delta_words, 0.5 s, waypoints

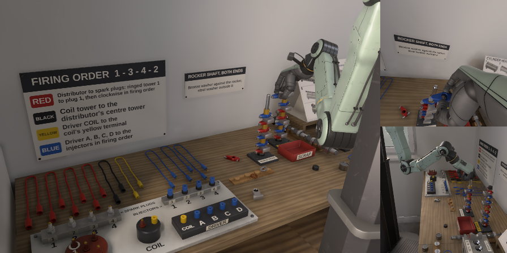R 365 410 1206, -34 94 -2, -4 1 100, 8, tips 23 36 128, 24 74 131, 8 54 75, -14 52 67. Base. Camera 1501, 1 41 91, 100 -2 0

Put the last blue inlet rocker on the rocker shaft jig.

R left 33 up 19 away 21 tipaway 1 close 8t500506497i501492496m500500501r500500500 B500500500
